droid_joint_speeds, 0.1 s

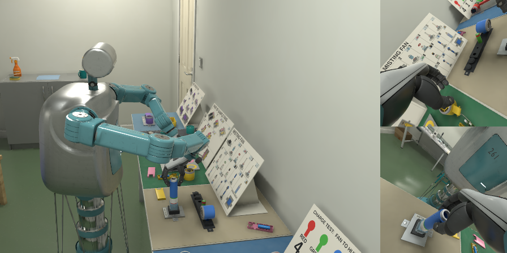R joints 85 14 -97 76 116 -95 -117, 388 -69 151, 0 0 -100, -100 4 0, 29, tips 15 25 125, 24 69 125, 7 68 126. L joints 74 60 -96 129 31 -60 69, 421 201 134, 0 0 -100, -97 26 0, 30, tips 15 -24 125, 23 -69 125, 7 -69 125. Torso joints 364. Base. Camera 440 -1494 920, 1 94 -34, 100 0 2

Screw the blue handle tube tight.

[-0.07, 0.23, 0.10, 0.16, 0.06, 0.30, 0.53, 0.72, 0.000, 0.040, -0.008, 0.000, 0.000, 0.000, -0.005, -0.018, -0.007, 0.00, 0.00, 0.00, 0.00, 0.00, 0.00, 0.00, 0.68, 0.000, 0.000, 0.000, 0.000, 0.000, 0.000, 0.000, 0.000, 0.000, 0.000, 0.000, 0.000, 0.00]
